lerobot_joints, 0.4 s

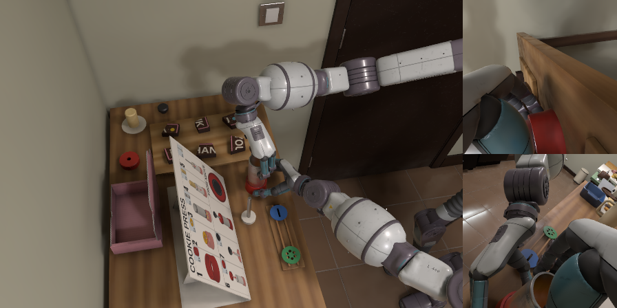R joints 72 23 -32 64 77 -103 -76, 797 -179 993, -1 -2 -100, -22 98 -2, 52, tips 22 14 153, 30 85 155, 6 88 155. L joints 79 21 -90 84 28 -15 -30, 798 -183 888, 84 -22 -50, 25 97 0, 63, tips 22 -16 153, 30 -99 155, 5 -99 155. Torso joints 526. Base. Camera 1018 531 2022, -11 -59 -80, -98 18 0
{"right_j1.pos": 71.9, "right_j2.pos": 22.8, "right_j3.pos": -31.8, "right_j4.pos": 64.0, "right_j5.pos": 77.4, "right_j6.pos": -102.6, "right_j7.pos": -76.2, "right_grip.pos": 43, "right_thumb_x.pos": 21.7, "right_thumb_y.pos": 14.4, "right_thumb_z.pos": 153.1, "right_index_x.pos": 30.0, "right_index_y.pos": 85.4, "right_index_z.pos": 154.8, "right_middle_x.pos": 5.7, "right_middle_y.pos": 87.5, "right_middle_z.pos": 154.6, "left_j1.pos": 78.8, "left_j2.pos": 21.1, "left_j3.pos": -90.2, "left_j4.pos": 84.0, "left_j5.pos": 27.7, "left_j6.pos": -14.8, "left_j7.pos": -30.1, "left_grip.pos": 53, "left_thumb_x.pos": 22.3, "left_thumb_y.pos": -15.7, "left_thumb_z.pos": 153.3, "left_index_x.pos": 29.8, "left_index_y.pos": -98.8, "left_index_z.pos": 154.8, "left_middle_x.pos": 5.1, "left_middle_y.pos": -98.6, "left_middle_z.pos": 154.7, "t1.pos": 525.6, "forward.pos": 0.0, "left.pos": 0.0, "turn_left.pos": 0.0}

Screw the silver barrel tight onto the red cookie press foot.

{"right_j1.pos": 61.6, "right_j2.pos": 27.0, "right_j3.pos": -25.8, "right_j4.pos": 82.8, "right_j5.pos": 62.5, "right_j6.pos": -85.2, "right_j7.pos": -32.8, "right_grip.pos": 27, "right_thumb_x.pos": 23.2, "right_thumb_y.pos": 40.0, "right_thumb_z.pos": 150.1, "right_index_x.pos": 29.3, "right_index_y.pos": 70.6, "right_index_z.pos": 151.1, "right_middle_x.pos": 5.7, "right_middle_y.pos": 79.1, "right_middle_z.pos": 152.2, "left_j1.pos": 78.7, "left_j2.pos": 21.1, "left_j3.pos": -90.1, "left_j4.pos": 84.0, "left_j5.pos": 27.5, "left_j6.pos": -14.8, "left_j7.pos": -30.2, "left_grip.pos": 40, "left_thumb_x.pos": 22.2, "left_thumb_y.pos": -42.8, "left_thumb_z.pos": 149.3, "left_index_x.pos": 29.7, "left_index_y.pos": -82.5, "left_index_z.pos": 152.8, "left_middle_x.pos": 5.8, "left_middle_y.pos": -87.4, "left_middle_z.pos": 152.4, "t1.pos": 525.4, "forward.pos": 0.1, "left.pos": -0.2, "turn_left.pos": 0.0}
